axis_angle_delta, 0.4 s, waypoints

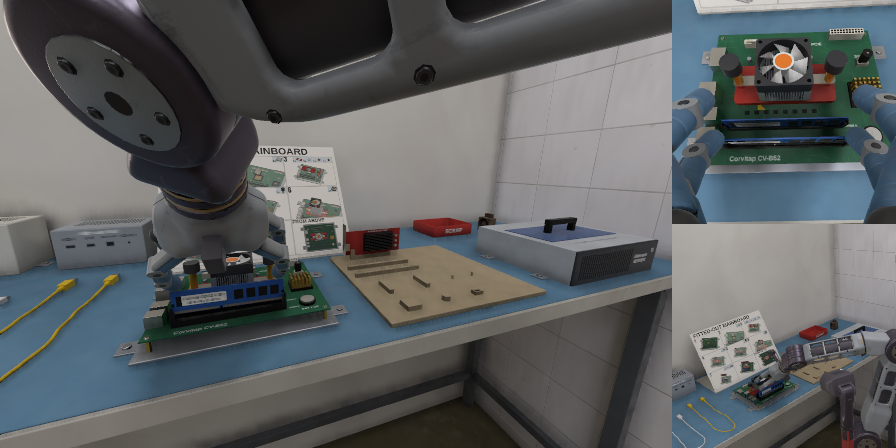R 646 187 96, 74 0 -67, 0 -100 0, 103, tips 19 -60 147, 18 60 147, -18 60 147, -18 -60 146. Base. Head -19 12. Camera 305 160 214, 92 -32 -22, -32 -95 0

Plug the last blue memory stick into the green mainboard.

position: 0.0 0.0 -0.7; thumb: 0.0 0.0 0.0; index: 0.0 0.0 0.0; middle: 0.0 0.0 -0.1; ring: 0.0 0.1 0.0
base: 0.0 0.0 0.0
head: 0.0 0.1
